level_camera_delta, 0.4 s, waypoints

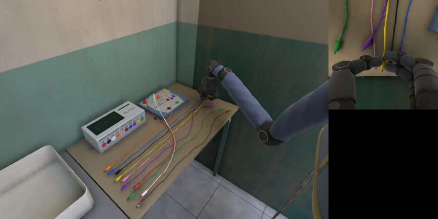R 293 736 1100, 3 99 14, -76 -7 65, 3, tips 0 -13 158, 15 11 159, -15 14 160. Base. Camera 778, -1 60 80, 100 2 0

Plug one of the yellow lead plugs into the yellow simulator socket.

R486437505536508514497t500510495i500493496m500490495 B500500500
